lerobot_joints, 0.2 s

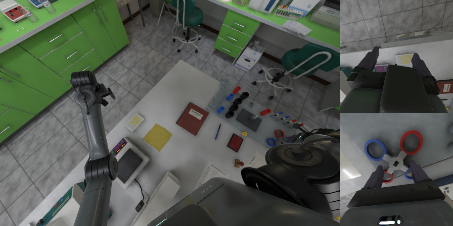R joints 32 103 -138 81 15 20 -102, -99 -726 58, 0 -1 -100, 13 -99 1, 72. L joints 45 -4 -15 68 0 -105 15, 662 145 228, 14 10 -99, 4 -99 -10, 94. Torso joints 466. Camera 208 -28 813, 31 -18 -93, -50 -86 0
{"right_j1.pos": 32.4, "right_j2.pos": 103.4, "right_j3.pos": -137.9, "right_j4.pos": 80.6, "right_j5.pos": 15.3, "right_j6.pos": 19.9, "right_j7.pos": -102.3, "right_grip.pos": 77, "left_j1.pos": 44.6, "left_j2.pos": -3.8, "left_j3.pos": -14.6, "left_j4.pos": 67.5, "left_j5.pos": -0.1, "left_j6.pos": -105.3, "left_j7.pos": 15.4, "left_grip.pos": 100, "t1.pos": 466.1}

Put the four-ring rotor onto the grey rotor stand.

{"right_j1.pos": 32.7, "right_j2.pos": 102.9, "right_j3.pos": -138.5, "right_j4.pos": 80.3, "right_j5.pos": 15.7, "right_j6.pos": 19.8, "right_j7.pos": -102.0, "right_grip.pos": 77, "left_j1.pos": 44.6, "left_j2.pos": -3.8, "left_j3.pos": -14.6, "left_j4.pos": 67.5, "left_j5.pos": -0.1, "left_j6.pos": -105.3, "left_j7.pos": 15.4, "left_grip.pos": 100, "t1.pos": 466.0}
